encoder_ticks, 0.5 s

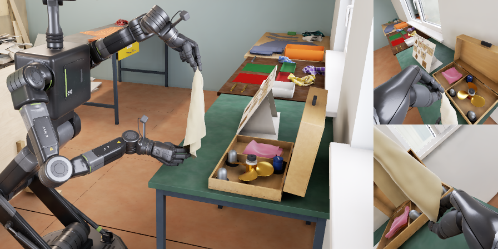R joints 32 23 -59 103 -34 -56 153, 554 -19 884, 69 68 -26, 71 -71 0, 5, tips 15 33 124, 24 54 126, 6 51 126, -10 41 66, -21 39 59. L joints 121 -7 -92 55 71 -110 132, 580 -25 1211, 40 -13 -91, -31 -95 0, 0, tips 16 -43 125, 26 -51 126, 8 -49 126, -10 -43 56, -22 -42 51. Torso joints 282. Base. Camera 930 -1431 1556, -24 90 -36, 96 27 2
2408,2310,1373,3218,1662,1408,3793,5,15,33,124,24,54,126,6,51,126,-10,41,66,-21,39,59,3423,1967,1005,2670,2857,797,3547,0,16,-43,125,26,-51,126,8,-49,126,-10,-43,56,-22,-42,51,282,0,0,2048

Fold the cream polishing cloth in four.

2408,2310,1373,3218,1662,1408,3793,0,15,41,124,24,47,125,6,46,125,-10,41,66,-21,39,59,3423,1967,1005,2670,2857,797,3547,0,17,-63,117,21,-39,121,5,-40,120,-10,-43,56,-21,-41,51,282,0,0,2048
